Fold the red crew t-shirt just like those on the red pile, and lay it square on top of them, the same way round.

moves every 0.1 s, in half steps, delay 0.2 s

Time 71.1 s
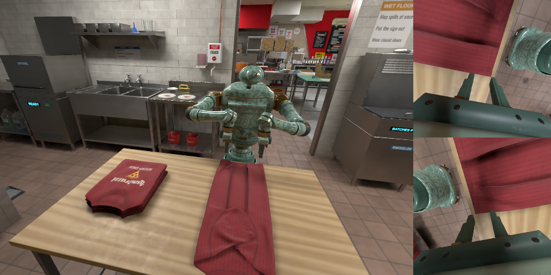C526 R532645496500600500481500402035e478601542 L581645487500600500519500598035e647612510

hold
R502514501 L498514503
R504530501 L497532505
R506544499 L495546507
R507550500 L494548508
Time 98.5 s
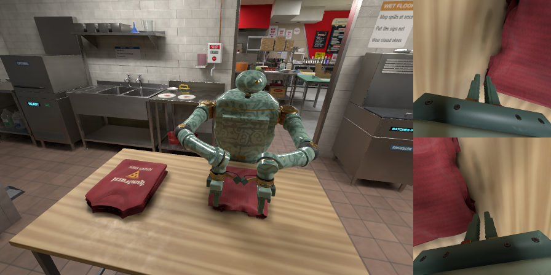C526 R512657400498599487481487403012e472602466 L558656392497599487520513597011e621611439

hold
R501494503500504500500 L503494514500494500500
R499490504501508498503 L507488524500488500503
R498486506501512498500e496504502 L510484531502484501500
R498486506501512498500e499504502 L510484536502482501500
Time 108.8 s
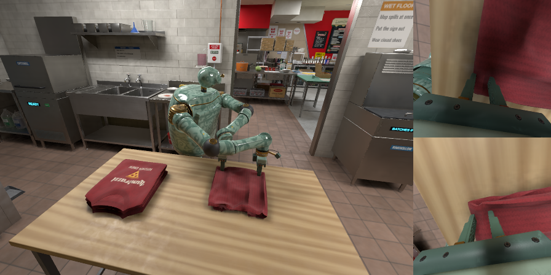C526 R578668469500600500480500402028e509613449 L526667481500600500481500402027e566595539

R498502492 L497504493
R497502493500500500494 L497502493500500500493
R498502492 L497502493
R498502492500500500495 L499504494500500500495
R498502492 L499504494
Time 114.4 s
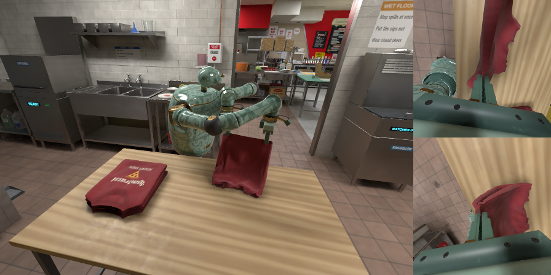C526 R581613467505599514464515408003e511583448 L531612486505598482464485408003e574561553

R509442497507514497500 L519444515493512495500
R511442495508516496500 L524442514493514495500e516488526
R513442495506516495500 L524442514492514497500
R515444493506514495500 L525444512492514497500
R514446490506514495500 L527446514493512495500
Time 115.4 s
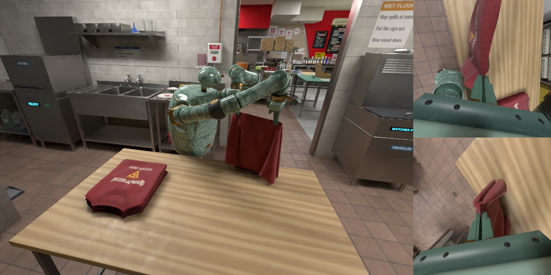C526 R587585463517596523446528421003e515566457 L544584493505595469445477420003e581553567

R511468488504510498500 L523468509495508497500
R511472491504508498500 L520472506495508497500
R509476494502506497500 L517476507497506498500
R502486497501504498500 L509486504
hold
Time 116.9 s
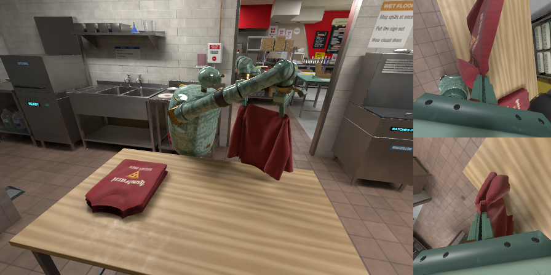C526 R591574460522594526438534429003e521557472 L552573495505593464437475427003e583551572

hold
hold
hold
hold
hold
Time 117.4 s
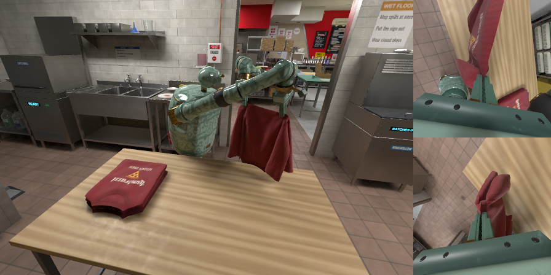C526 R591574460522594526438534429003e521557472 L552573495505593464437475427003e583551572

hold
hold
hold
hold
hold
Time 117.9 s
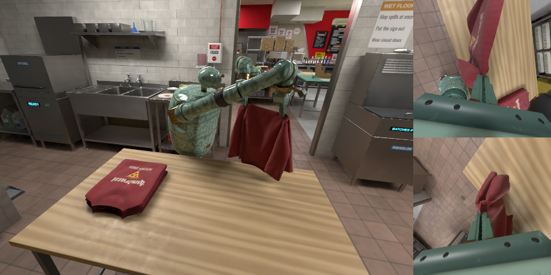C526 R591574460522594526438534429003e521557472 L552573495505593464437475427003e583551572

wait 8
R501498498501506498500 L507498505499506497500
R503498495501510498500 L514498507502510494500e509512501
R504498491502512497500 L522498510505512493500
R504496491502514497500 L524498511506512492500
R504496491502516497500 L527496511505514489500
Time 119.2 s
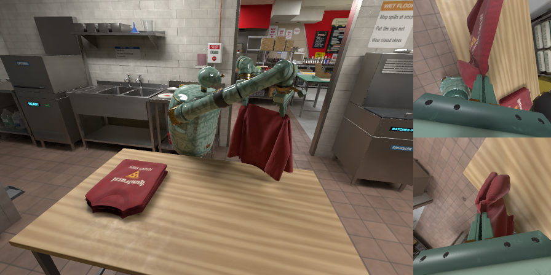C526 R592574459524594525436535431003e520557471 L553573495505593464434476429003e584552573

R506496492503516495500 L528496512505516489500
R507496490503516495500 L530496513505518489500
R507496490503518495500 L533498513506518487500
R507494490502520494500 L536496515507518486500
R507494490502522494500 L537496513507520486500
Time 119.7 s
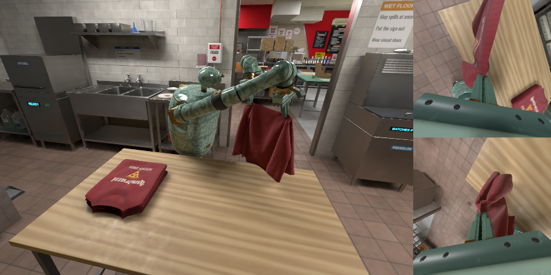C526 R593574457530592524429539441003e518559465 L560573498508594467423485438003e586553574

R506494492505522493500 L539496514507522486500
R506494492505522493500 L541496514508522484500
R506494492505524493500 L543494515508522484500
R503494495505524493500 L543494512508524484500
R502494497505526493500 L544494513508524484500
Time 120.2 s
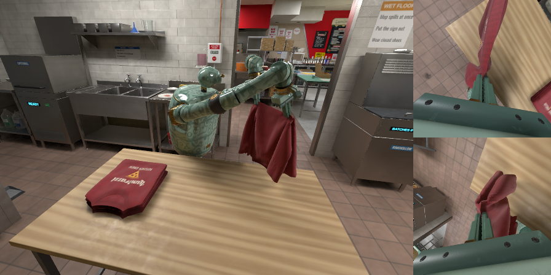C526 R595573454539590520421544457003e515562459 L571572501514595471412499453003e588555576

R502494497505526493500 L547494513508526481500
R501492498503526492500 L548494511509526480500
R499494502501526491500e491528477 L548494511507524478500e507500515
R499494502501526488500 L548494511506524477500e506496519
R499492504502526487500 L550492512506524477500
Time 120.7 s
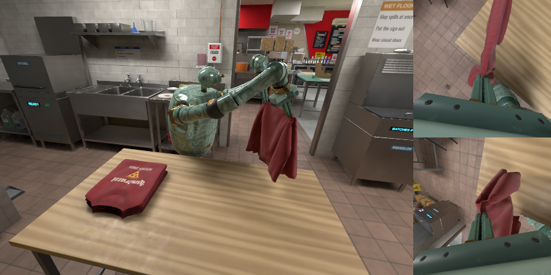C526 R596572453548587513416550478003e512566454 L583571504523594474405516475003e590557578

R498492506500526486500 L550492512506524477500
R500492507500526486500e484512482 L551494511504524476500e515516517
R497494508500526486500e484506484 L551494511504524476500e512516518
R499492509501526488500e486502488 L549492509506524477500e517524511
R499492509501526488500e487500491 L547492506506524477500
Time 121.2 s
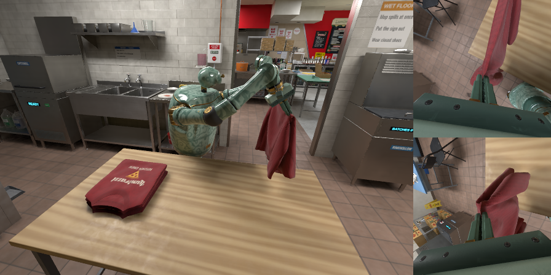C526 R597571453560580500420560497003e509573448 L596570506535589472407536497003e593559582

R500490507499526487500e484492492 L545492502503522478500
R497490508499526487500e486490493 L539490500503522478500e509526504
R497490508501524488500e491488496 L536488498503520478500e505516503
R497488508499522487500e489482498 L532488495503518478500e506516502
R497486505498520489500e488476499 L529488493499514477500e508528496
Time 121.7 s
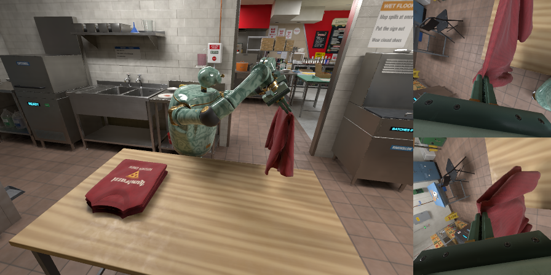C526 R597569455567573484429568515003e505572446 L609568507545582466417553518003e596566583

R497486505497518491500e490474500 L527486492496512478500e507528493
R495484507496516492500 L524484493496510481500e506528495
R495484507496516492500 L522482493496510481500
R495482507496516492500e499478509 L521482495496510481500
R495482507496514492500e496472509 L519482494498510482500
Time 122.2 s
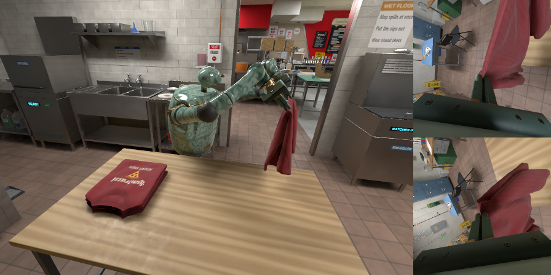C526 R596566457569566471439575525003e503567446 L617565505555573459431568527003e598572582

R495482507496512492500e493476507 L517484497499508484500
R494484505497512493500e494476508 L515484496499508484500
R495486504497512493500e497482508 L514486497497506486500
R495484504497510493500e497482508 L511484498497506486500
R495488504498508496500e495484507 L508488498498506489500
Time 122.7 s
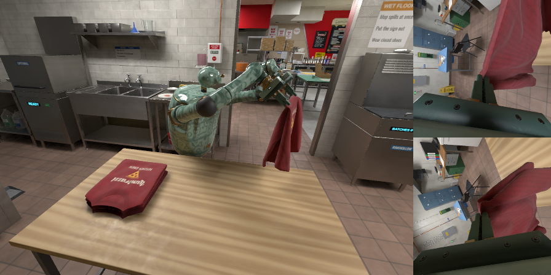C526 R595562458569560460448580530003e502561448 L622561503562563453445577531003e599577581

Re497488505 L506492499
R499496502
hold
hold
hold
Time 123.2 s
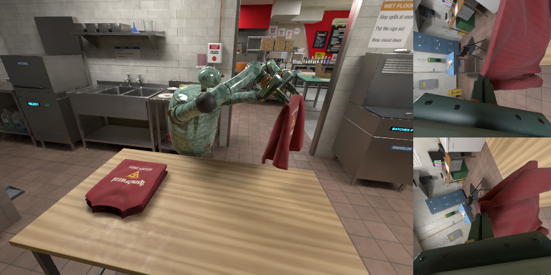C526 R595559459568558455452582532003e501558450 L624558503564558449452582532003e599578581

hold
hold
hold
hold
hold
hold
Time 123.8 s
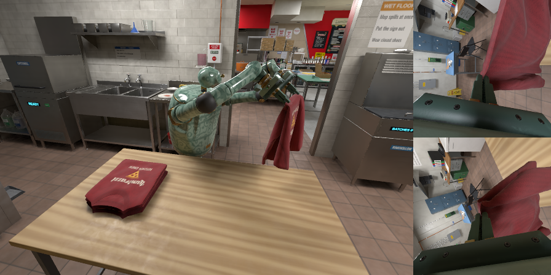C526 R595559459568558455452582532003e501558450 L624558503564558449452582532003e599578581

hold
hold
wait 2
B500503495
B501509486
R498498503 L498498503 B502516476
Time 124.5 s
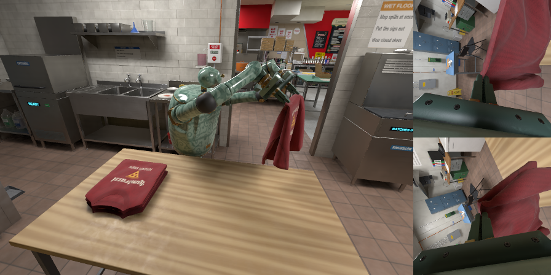C526 R595559459568558455452582532003e501558450 L624558503564558449452582532003e599578581

B503521468
B504526460
B506532451
B506536444
B507540438
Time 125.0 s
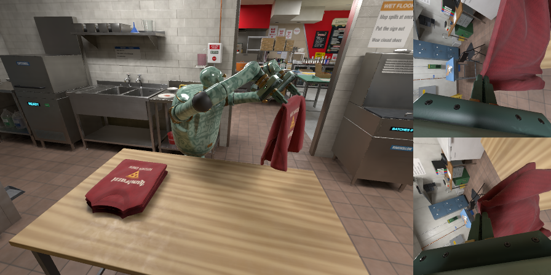C526 R590559454564558449455582536003e496558454 L623558496559558444455582536003e606578576

B508544432
B509548427
B510550422
B510553418
B511554416
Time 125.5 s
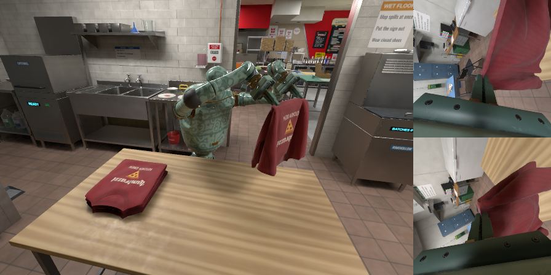C526 R576559445551558436464582545003e484558467 L618558478545558432464582545003e619578560

B511555414
B511555414
R498498499500502500500 B511556414
B511555416
B510552419
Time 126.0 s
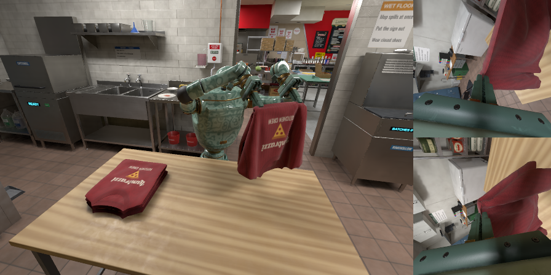C526 R555559439529558424479582554003e474558487 L605558458522558421479582554003e631578536

B510550421
B509548425
B508545431
B507541438
R501498503 B507537443
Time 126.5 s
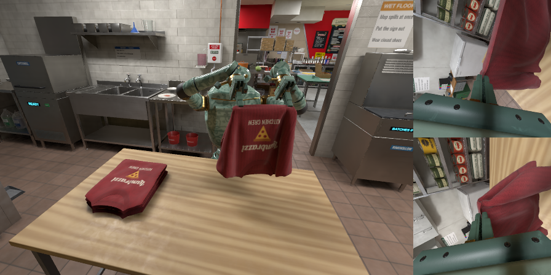C526 R534559439505558418497582558003e471557508 L587558442498558418496582558003e635578509

B505531451
B504527458
B503522467
L501496503 B503516476
B502510485
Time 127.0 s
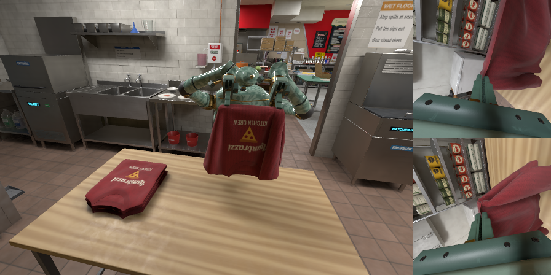C526 R521559442489558419508582557003e472557523 L573558435482558420507582557003e633578492

hold
hold
hold
hold
hold
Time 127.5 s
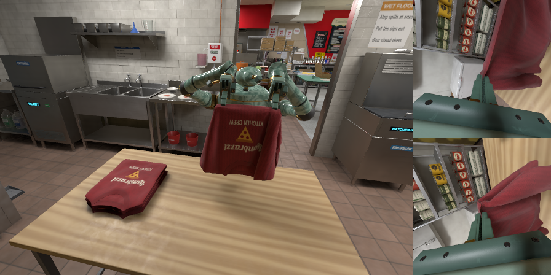C526 R518559443485558420511582557003e473557526 L570558434478558421510582557003e632578487

hold
hold
hold
hold
hold
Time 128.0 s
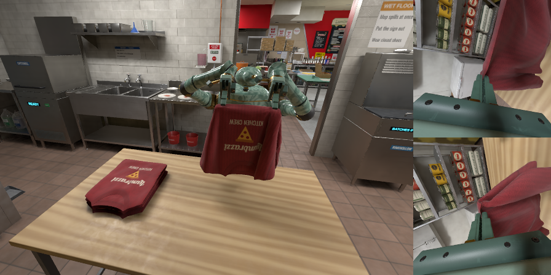C526 R518559443485558420511582557003e473557526 L570558434478558421510582557003e632578487

hold
hold
hold
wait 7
R506498548501500498500e480480525 L506498548502502501500
R513500594505498496500e465468544 L513496591504502501500
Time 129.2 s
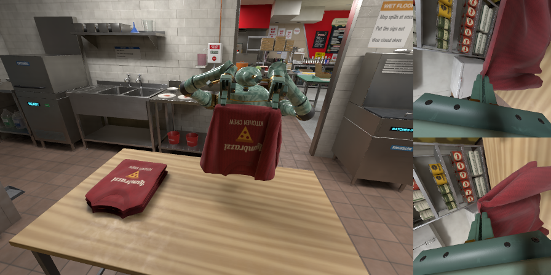C526 R518559443485558420511582557003e473557526 L570558434478558421510582557003e632578487

R516498618507498497500e464470546 L516494615506502499500
R516500615508498496500 L515496612507502500500
R514504604508498496500 L513502601510502500500
R514504597508498496500 L515504595510504500500
R512504596509498497500 L512502596510504500500
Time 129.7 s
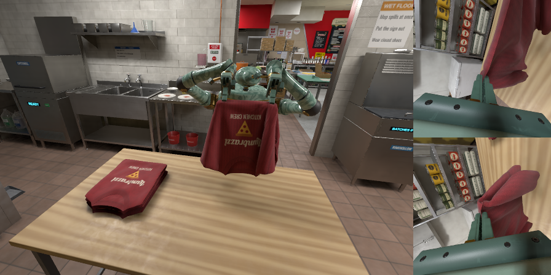C526 R521559464488560421512580559003e466552534 L573558454477559423511580559003e642571490

R513504594509498497500 L513504594509502501500
R512506586508498496500 L512504586509502501500
R511508580508498496500 L511506580510504500500e522464527
R510508574508496496500 L511508573508504498500e516468526
R510508570508496496500 L510508570507502500500e515470525
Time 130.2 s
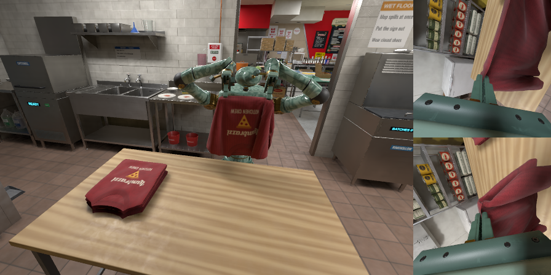C526 R525561487492565425513576564003e462548541 L576560477476565428511576564003e652557498

R509508564508498496500 L509508564507502500500
R510510560507498497500 L508508559507502500500
R508512552507498497500 L508510552508502498500
R507512546508498496500 L507512546509502501500
R506512541508498496500 L505512539507504500500
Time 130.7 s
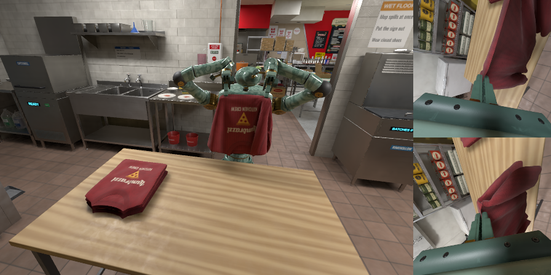C526 R527563505496570428514571569003e461547545 L579562494475569432513572568003e656550505

R506514533508498496500 L506512533507504500500
R505518528507498497500 L505516528508502498500
R505524525508498498500 L505522525510500500500
R504532522509498497500 L503534524508500498500
R504540519509500497500 L504542519508500498500e500512490
